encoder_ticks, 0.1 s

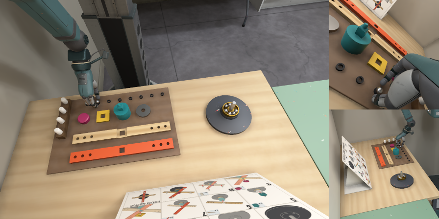R joints -6 72 130 -59 0, 405 51 23, 0 0 -100, 99 10 0, 13, tips 15 27 124, 15 67 125, 6 43 74. Torso joints 820. Base. Camera 774 392 605, -51 -9 -86, -9 99 -5
1980,2865,3531,1374,2048,13,15,27,124,15,67,125,6,43,74,820,0,0,2048

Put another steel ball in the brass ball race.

1980,2865,3531,1374,2048,9,15,31,124,15,63,125,6,43,74,820,0,0,2048
